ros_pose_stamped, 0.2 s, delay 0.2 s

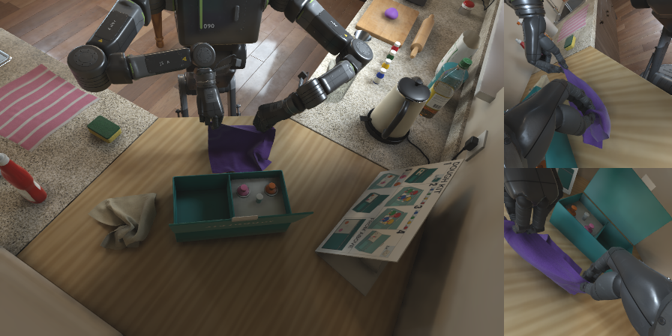R 371 -65 136, 0 1 -100, 99 10 0, 0, tips 15 40 125, 22 51 126, 7 47 125, -10 43 56, -22 42 51. L 393 105 121, 0 0 -100, 29 96 0, 0, tips 16 -43 122, 22 -57 124, 6 -56 125, -10 -43 56, -22 -42 51. Base. Camera 1045 -199 988, -49 22 -85, 22 97 12
right_pose: {position: {x: 0.3712, y: -0.0654, z: 0.1363}, orientation: {x: -0.671, y: -0.742, z: -0.003, w: 0.000}}
right_gripper: {position: 0.0000}
right_thumb: {thumb_x: 0.0149, thumb_y: 0.0403, thumb_z: 0.1250}
right_index: {index_x: 0.0223, index_y: 0.0511, index_z: 0.1259}
right_middle: {middle_x: 0.0066, middle_y: 0.0472, middle_z: 0.1246}
right_ring: {ring_x: -0.0100, ring_y: 0.0433, ring_z: 0.0557}
right_little: {little_x: -0.0218, little_y: 0.0417, little_z: 0.0508}
left_pose: {position: {x: 0.3926, y: 0.1053, z: 0.1211}, orientation: {x: 0.145, y: 0.989, z: 0.001, w: 0.001}}
left_gripper: {position: 0.0000}
left_thumb: {thumb_x: 0.0158, thumb_y: -0.0431, thumb_z: 0.1221}
left_index: {index_x: 0.0225, index_y: -0.0575, index_z: 0.1243}
left_middle: {middle_x: 0.0058, middle_y: -0.0565, middle_z: 0.1247}
left_ring: {ring_x: -0.0104, ring_y: -0.0432, ring_z: 0.0561}
left_little: {little_x: -0.0219, little_y: -0.0416, little_z: 0.0511}
base: {forward: 0.0000, left: 0.0000, turn_left: 0.000}

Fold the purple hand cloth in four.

right_pose: {position: {x: 0.3454, y: -0.0648, z: 0.1151}, orientation: {x: -0.663, y: -0.749, z: 0.002, w: 0.001}}
right_thumb: {thumb_x: 0.0188, thumb_y: 0.0714, thumb_z: 0.1103}
right_index: {index_x: 0.0194, index_y: 0.0353, index_z: 0.1195}
right_middle: {middle_x: 0.0042, middle_y: 0.0346, middle_z: 0.1171}
right_ring: {ring_x: -0.0101, ring_y: 0.0435, ring_z: 0.0555}
right_little: {little_x: -0.0214, little_y: 0.0415, little_z: 0.0513}
left_pose: {position: {x: 0.3685, y: 0.1095, z: 0.1014}, orientation: {x: 0.132, y: 0.991, z: 0.003, w: 0.001}}
left_thumb: {thumb_x: 0.0184, thumb_y: -0.0630, thumb_z: 0.1123}
left_index: {index_x: 0.0212, index_y: -0.0466, index_z: 0.1199}
left_middle: {middle_x: 0.0052, middle_y: -0.0445, middle_z: 0.1190}
left_ring: {ring_x: -0.0108, ring_y: -0.0427, ring_z: 0.0557}
left_little: {little_x: -0.0215, little_y: -0.0416, little_z: 0.0510}
base: {forward: -0.0001, left: 0.0000, turn_left: 0.000}
